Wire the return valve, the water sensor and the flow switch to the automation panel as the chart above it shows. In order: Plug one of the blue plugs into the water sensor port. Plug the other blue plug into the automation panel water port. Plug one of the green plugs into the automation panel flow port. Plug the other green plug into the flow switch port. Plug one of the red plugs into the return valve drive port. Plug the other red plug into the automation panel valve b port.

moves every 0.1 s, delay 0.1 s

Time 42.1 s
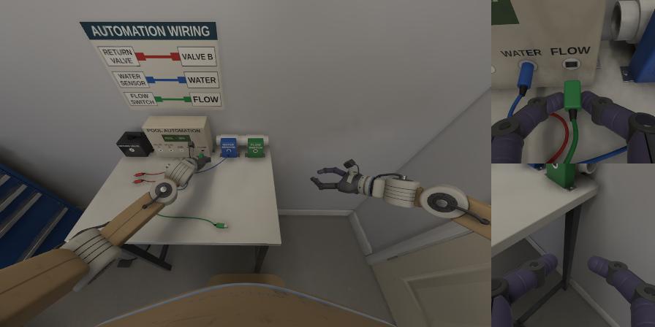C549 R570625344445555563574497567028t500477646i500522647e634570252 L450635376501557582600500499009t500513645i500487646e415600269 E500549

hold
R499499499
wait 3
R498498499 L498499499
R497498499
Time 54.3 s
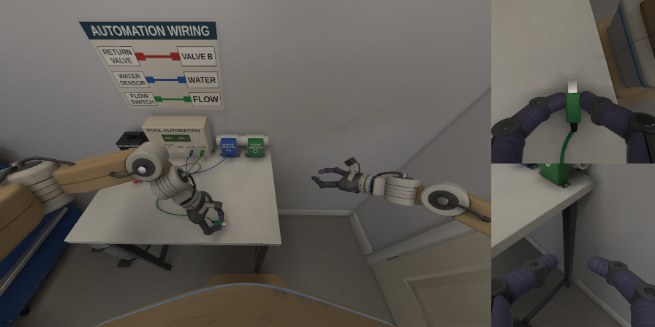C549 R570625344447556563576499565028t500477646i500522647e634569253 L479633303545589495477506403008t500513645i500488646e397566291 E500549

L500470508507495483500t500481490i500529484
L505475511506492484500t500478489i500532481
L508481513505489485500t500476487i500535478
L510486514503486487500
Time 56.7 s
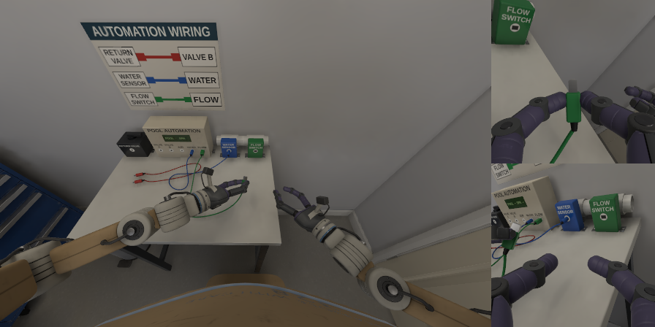C549 R526618320448512585582534546028t500477646i500522647e609601231 L499614329569534564569445454008t500513645i500488646e398597262 E500549

R460493492506504513500e454523491 L506497506493489486500t500489495i500517492
R469494501505503511500e462516498 L507497505494490486500t500488494i500519491
R480496508503502508500e474510505 L507497505494490487500t500489495i500517492
R490498508502501504500 L508497506495492489500t500488495i500519492
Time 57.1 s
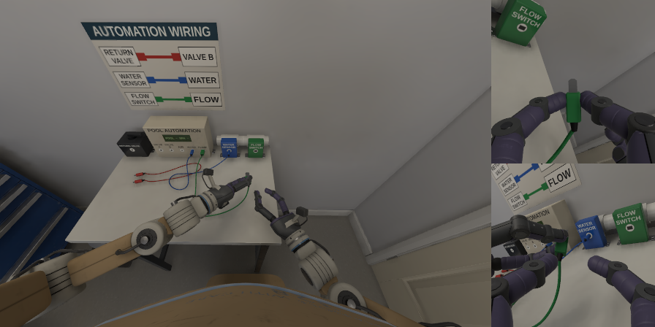C549 R514615319451498587578543544028t500477646i500522647e596608229 L502614332566527570563429469008t500513645i500488646e404602258 E500549

L509496507498495493500t500489496i500517493e517508495
L506497505499498497500e512505497
Li500517492
Lt500489495
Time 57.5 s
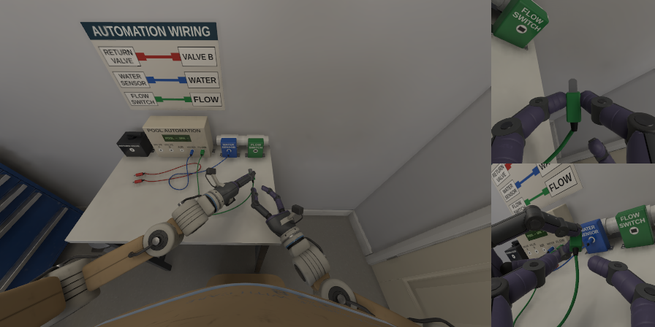C549 R512615321452496588578544544028t500477646i500522647e592609230 L504613335564525573558423475009t500513646i500488646e410605256 E500549

hold
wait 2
R501499499
R502499499 L501499499
hold
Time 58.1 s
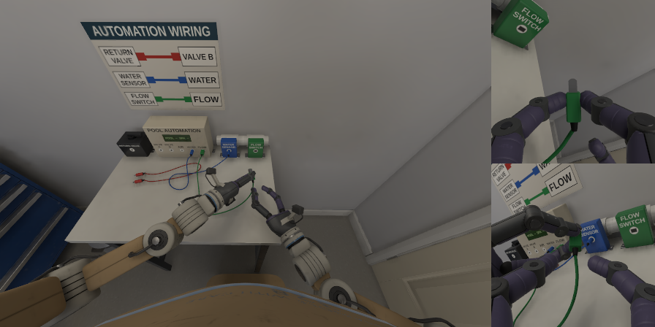C549 R513615321452497588578544544028t500477646i500522647e593609230 L504613335564525573558423475008t500513646i500488646e410605256 E500549

hold
L500498499
hold
B500503501
B501513500
B502528499
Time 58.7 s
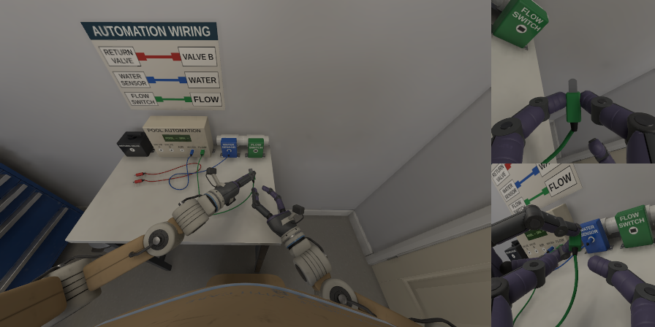C549 R513615321452496588578544544028t500477646i500522647e592609230 L504613335563525573559423475008t500513646i500488646e410605256 E500549

R495498500500500500500 B503541499
B503551499
R498499499 B503556499
B503556499
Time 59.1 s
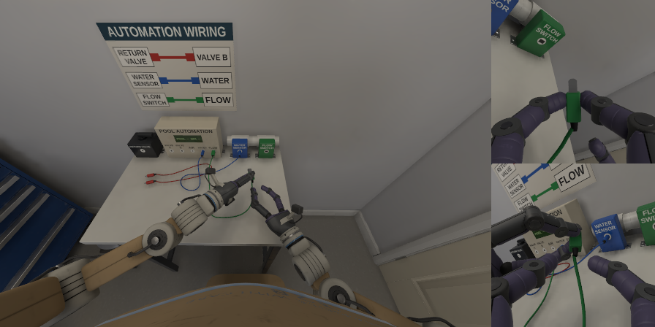C549 R512615321452496588578545544028t500477646i500522647e589609230 L504613335563525573559423475008t500513646i500488646e406605256 E500549

B503549499
B503540499
B502527499
B501513500
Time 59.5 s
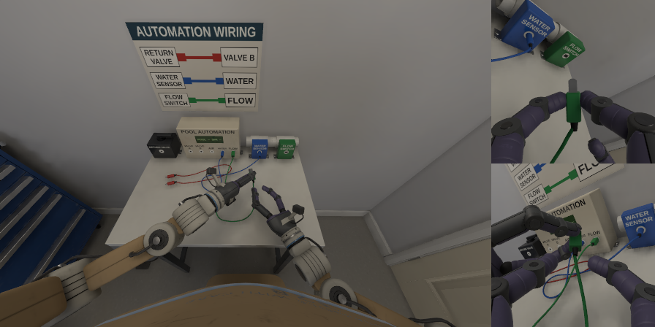C549 R513615321452496588578545544028t500477646i500522647e594609230 L505613335564524573558423475008t500513646i500488646e412605256 E500549

B503511500
B507522500
B511535499
B514546499
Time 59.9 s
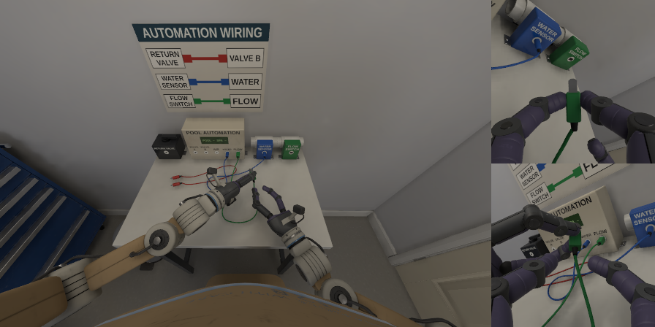C549 R512615321452496588577545544028t500477646i500522647e590609231 L504612335563525573559423475008t500513646i500488646e408605257 E500549

B516551499
B517554499
B515550500
B513542500
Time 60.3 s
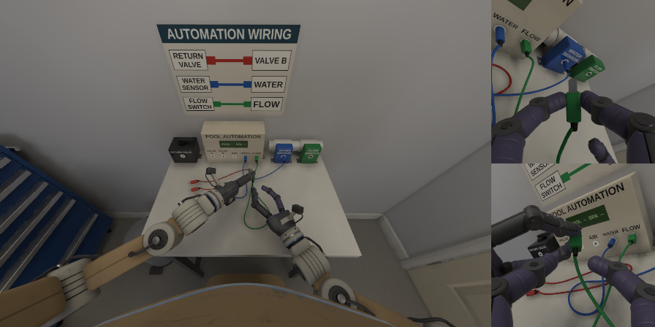C549 R513615321452497588578545544028t500477646i500522647e593609230 L505613335564525573558423475008t500513646i500488646e411605256 E500549

B510531500
B506518500
hold
hold
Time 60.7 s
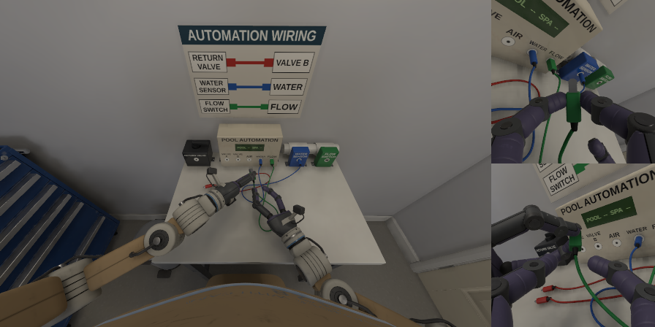C549 R514615321452497588578545544028t500477646i500522647e595609229 L505613335564525573558423475008t500513646i500488646e412605255 E500549

hold
hold
hold
hold
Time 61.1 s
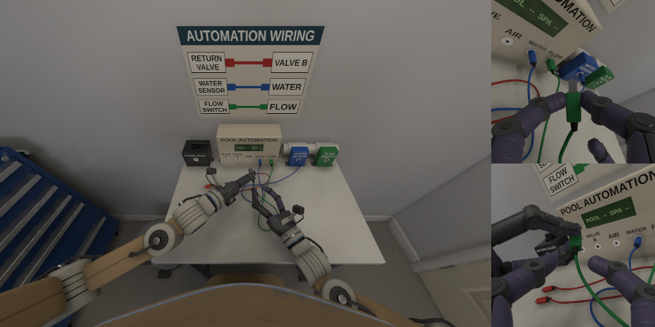C549 R513615321452496588578545544028t500477646i500522647e593609230 L504613335564525573558423475008t500513646i500488646e410605256 E500549

hold
hold
R497499506501500499500
R494499513
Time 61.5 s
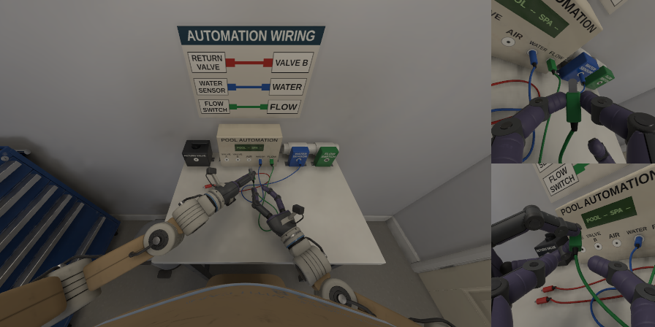C549 R513615321452496588578545544028t500477646i500522647e592609231 L504613335564525573558423475008t500513646i500488646e410605256 E500549

R491499519501499498500
R490498520502499498500
R491498518
R493497513t500505500i500495500
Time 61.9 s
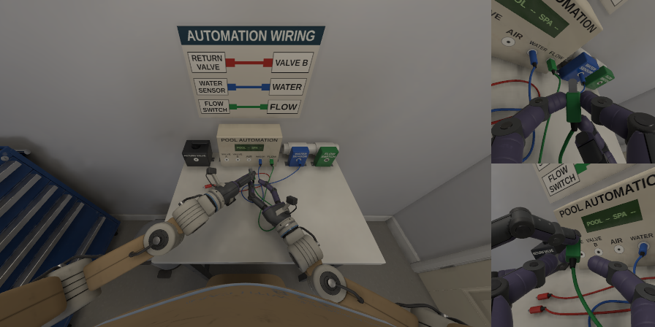C549 R509615330451495587578542546028t500477646i500522647e588610237 L504613335563525573558423475008t500513646i500488646e410605256 E500549

R496497508500500499500
R499497503t500505500i500495500
R500497500t500505500i500495500 L500498499
Rt500505500i500495500 Lt500492497i500513495e503502496
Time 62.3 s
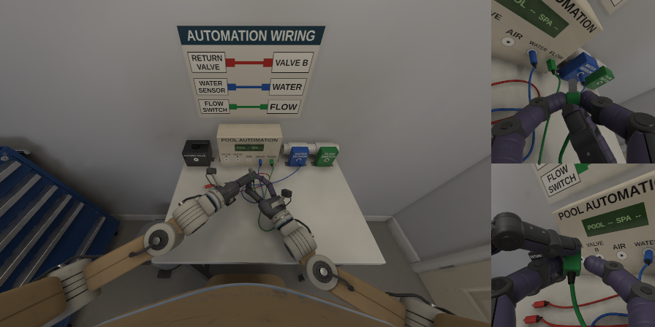C549 R508614333451495587579541546019t500482646i500518647e586610239 L505612335564525573558423475008t500513646i500488646e411605256 E500549

R500498499t500505500i500495500 L500497499t500497499i500505498
R500497499t500501500i500499500 Lt500501500i500499500e505503494
R500497499t500510496i500485494 L500497499t500503500i500497500
Rt500520490i500472485 L499496498t500505500i500495500e503503495
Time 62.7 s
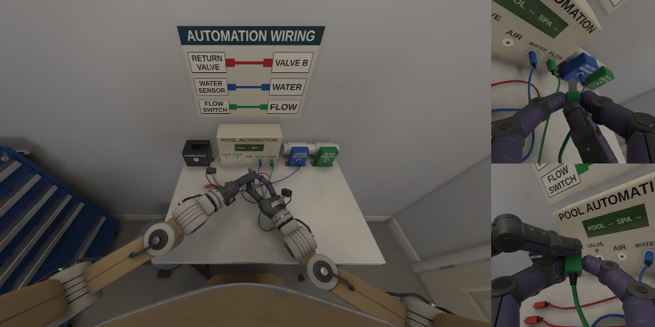C549 R507614333451496587579541546013t500485647i500515647e587610239 L504612335564525573558423475012t500514646i500486647e412606253 E500549

R500498499t500526485i500463476 L493493495t500509500i500491500
R501498499i500464477 L485490491t500506500i500493500
R509500501500501498500t500525486i500464477 L473486487
R519502502499503496500 L464483485501500502500
